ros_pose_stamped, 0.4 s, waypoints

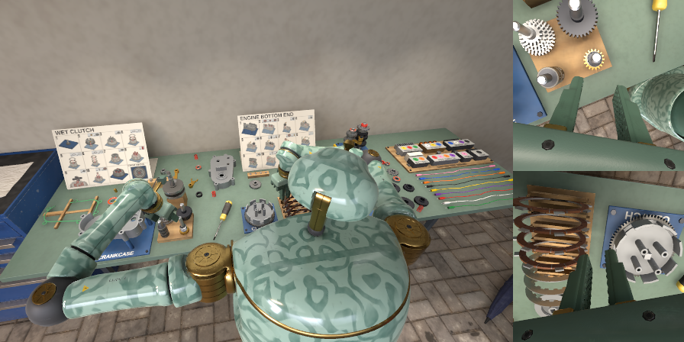R 407 -37 177, 1 0 -100, -33 94 0, 16. L 383 399 172, 28 -19 -94, -57 -82 0, 33. Base. Camera -191 174 865, 74 -12 -67, -17 -99 -1
right_pose: {position: {x: 0.4073, y: -0.0365, z: 0.1765}, orientation: {x: -0.169, y: 0.986, z: 0.000, w: 0.003}}
right_gripper: {position: 0.0159}
left_pose: {position: {x: 0.3832, y: 0.3988, z: 0.1717}, orientation: {x: 0.940, y: -0.295, z: 0.165, w: 0.049}}
left_gripper: {position: 0.0334}
base: {forward: 0.0000, left: 0.0000, turn_left: 0.000}

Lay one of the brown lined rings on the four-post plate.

right_pose: {position: {x: 0.3963, y: -0.0635, z: 0.1757}, orientation: {x: 0.115, y: 0.993, z: 0.000, w: 0.004}}
left_pose: {position: {x: 0.3833, y: 0.3989, z: 0.1716}, orientation: {x: 0.940, y: -0.295, z: 0.165, w: 0.049}}
